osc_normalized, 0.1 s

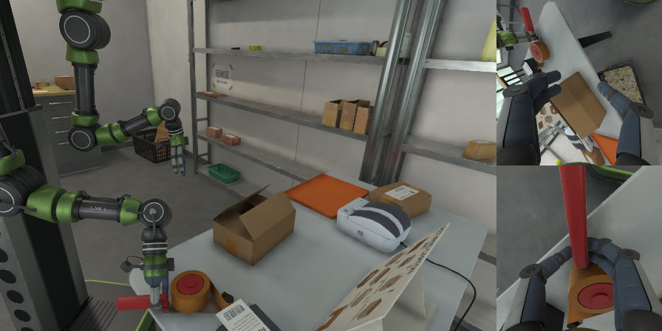R 470 -228 36, 0 0 -100, -25 97 0, 16, tips 0 -16 145, 12 17 147, -12 17 146. L 392 200 221, 26 -52 -81, -8 82 -56, 54, tips 0 36 145, 12 -35 147, -12 -35 147. Base. Camera 747 -749 666, -9 92 -39, 99 12 4

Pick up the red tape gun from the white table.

[0.000, 0.000, 0.000, 0.000, 0.000, 0.000, 0.99, 0.000, 0.000, 0.000, 0.000, 0.000, 0.000, 0.000, 0.000, 0.000, 0.000, 0.000, 0.000, 0.000, 0.000, 0.000, 0.14, 0.000, 0.000, 0.000, 0.000, 0.000, 0.000, 0.000, 0.000, 0.000, 0.000, 0.000, 0.000]
